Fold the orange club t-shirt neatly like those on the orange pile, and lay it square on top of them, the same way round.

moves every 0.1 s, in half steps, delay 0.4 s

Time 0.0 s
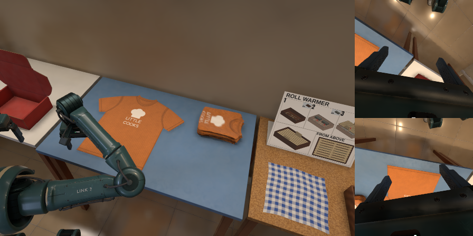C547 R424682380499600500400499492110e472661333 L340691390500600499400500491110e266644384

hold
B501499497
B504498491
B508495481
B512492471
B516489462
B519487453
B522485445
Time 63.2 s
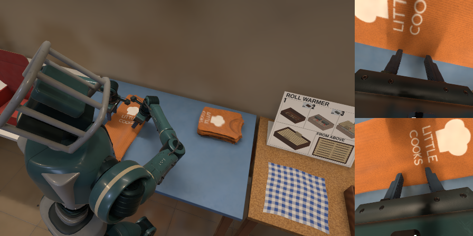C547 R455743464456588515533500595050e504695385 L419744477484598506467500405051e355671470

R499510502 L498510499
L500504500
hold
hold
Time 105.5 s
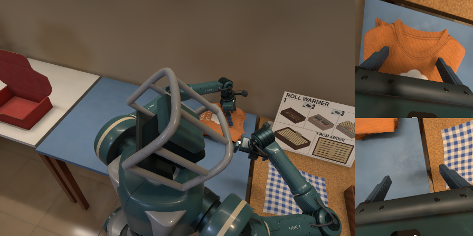C547 R587704389511594533595500468110e616679310 L586729465535593488468500405107e501669437

L500524500
L497528501
L497532501
L497534501
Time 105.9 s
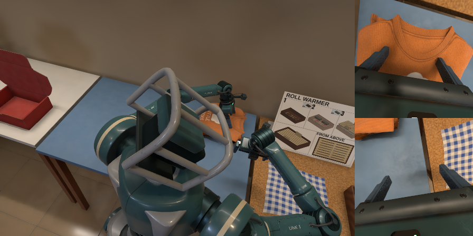C547 R587704389511594533595500468110e616679310 L586734465535593488468500405108e502672436

hold
hold
L499526502
L499520502
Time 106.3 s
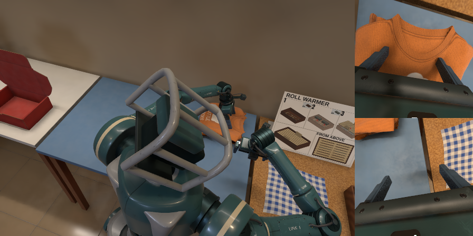C547 R586704389511594533595500468110e616679310 L586735465536592487468499405108e502673435

L499512502
L497508501
L500506500
hold
hold
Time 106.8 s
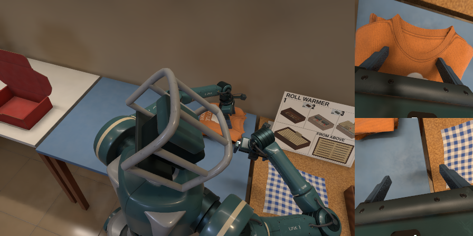C547 R587704389511594533595500468110e616679310 L586735465536592487468499405108e503673435

L499508502500502500496
L499508502499502502490
hold
L500508500
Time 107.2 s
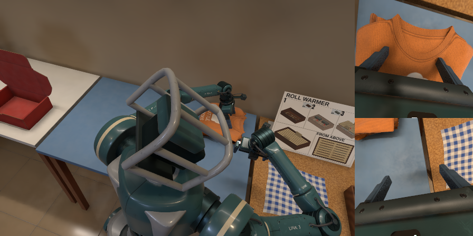C547 R587704389511594533595500468110e616679310 L586734465536593487468499405108e502672435

hold
hold
L498508499500500500493
hold
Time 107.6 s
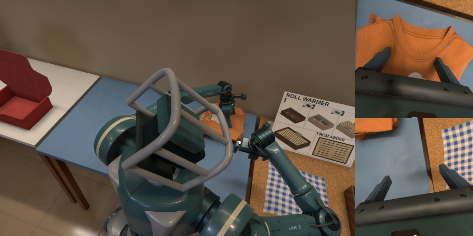C547 R587704389511594533595500468110e616679310 L586735465535593486467499406098e503672435

L499508502
hold
hold
hold
L497508501500500500493
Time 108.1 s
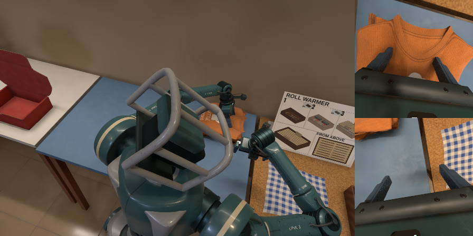C547 R587704389511594533595500468110e616679310 L586735465535593486467499406092e503673435

hold
hold
L500508500
L500508500501500503493
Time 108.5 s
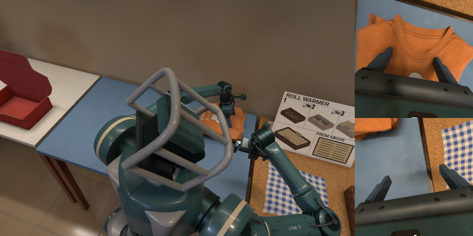C547 R587704389511594533595500468110e616679310 L586735465535593486467499406092e503673435

hold
hold
L498508499500500500500
L498508499500500500494
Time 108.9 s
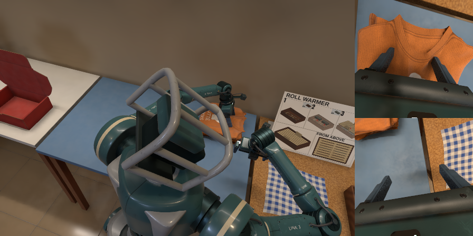C547 R587704389511594533595500468110e616679310 L586735465536592486467499406082e502673435

hold
hold
hold
L500506500500500500493
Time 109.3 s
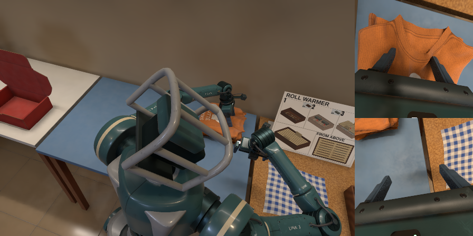C547 R587704389511594533595500468110e616679310 L586735465535593487467499406075e503673435

hold
hold
L498506499499500502500
L498506499499500502494
hold
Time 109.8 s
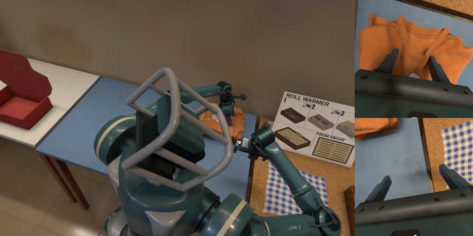C547 R587704389511594533595500468110e616679310 L586735465536593487467499406068e502673435

hold
hold
hold
hold
hold
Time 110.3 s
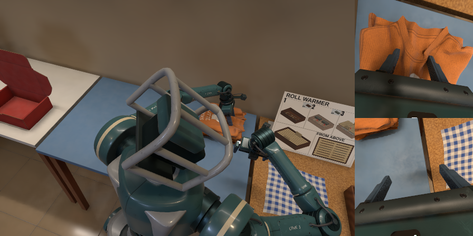C547 R587704389511594533595500468110e616679310 L586735465535593487467499406062e503673435

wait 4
L500498500
L500490500498500499504
L500480500499500497500
L500474500499500497506
L501474498499500497500
L503478499499500497500
L503484499498500495500
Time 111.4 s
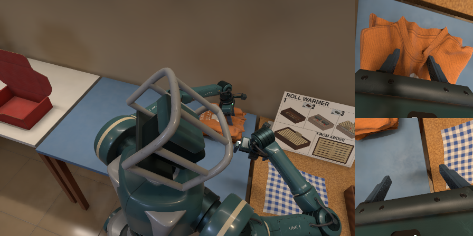C547 R587704389511594533595500468110e616679310 L586734465535593486467499406063e502672435

L506488497498500492493
L512492495496500491500
L517494493496500491492
L524496490497500489500
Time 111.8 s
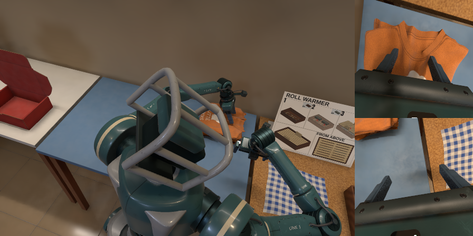C547 R587704389511594533595500468110e616679310 L586729465537592486467499406069e500670437

L526496489498500490496
L527496487498500492500
L527498487498500492497
L526498489498500492500
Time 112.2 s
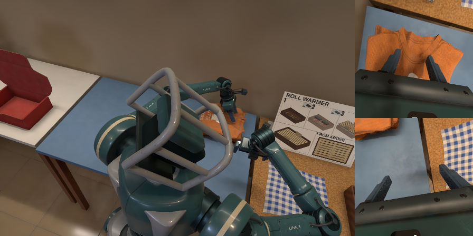C547 R587704389511594533595500468110e616679310 L589727464543589484467499406057e499670438

L522498493498500495500
L512500495499500497500
L504502497
hold
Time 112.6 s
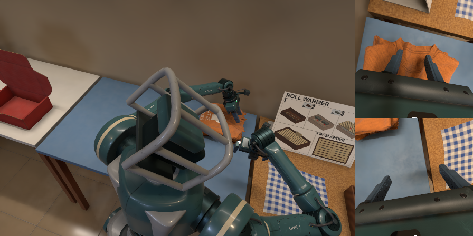C547 R587704389511594533595500468110e616679310 L594726461548586482467499406050e502671436

hold
L501506498
L503512499
L503516499
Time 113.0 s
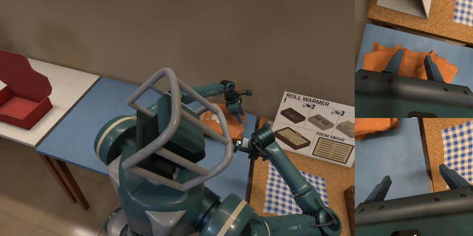C547 R587704389511594533595500468110e616679310 L597726460551584482467499406050e504672434

L503518499500500500497
L503522499
L503522499
L503522499
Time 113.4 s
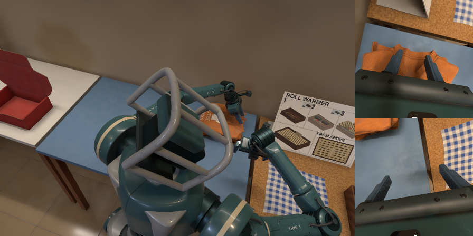C547 R587704389511594533595500468110e616679310 L597727460551584482467499406050e505672433

L501522498
L501518498500500500497
L503514499500500500509
hold
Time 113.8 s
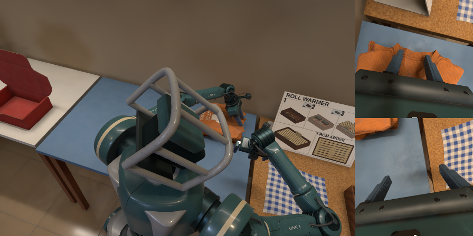C547 R587704389511594533595500468110e616679310 L598731460551584482467499406047e507674431

L500506500
hold
hold
hold
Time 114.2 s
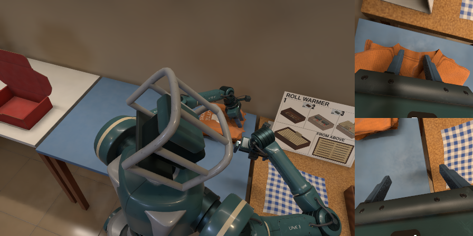C547 R587704389511594533595500468110e616679310 L598735460551584482467499406044e508676429

hold
L500506500500500500495
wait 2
L499506497
L499506497499500502494
hold
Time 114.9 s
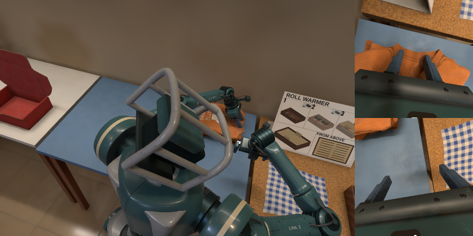C547 R587704389511594533595500468110e616679310 L598735460551584482467500406045e508676429

hold
hold
L499506497497500501495
hold
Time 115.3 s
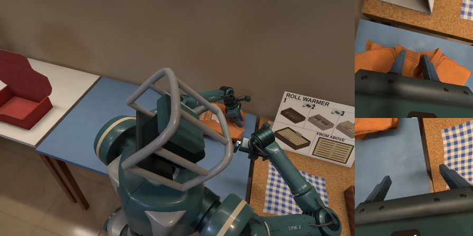C547 R587704389511594533595500468110e616679310 L598735460551584482467500406035e508676429

hold
hold
L497506496499500502494
hold
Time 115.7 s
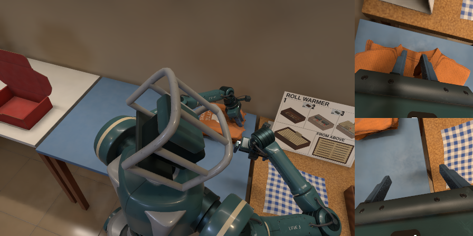C547 R587704389511594533595500468110e616679310 L598735460552584482467500405031e509676429

hold
hold
L499506497499502502495
hold
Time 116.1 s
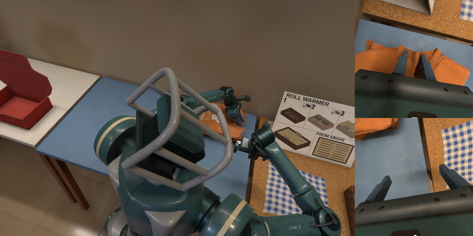C547 R587704389511594533595500468110e616679310 L598735460552584482467500405026e509676429

hold
L497506496500500500500
L497506496500500500494
hold
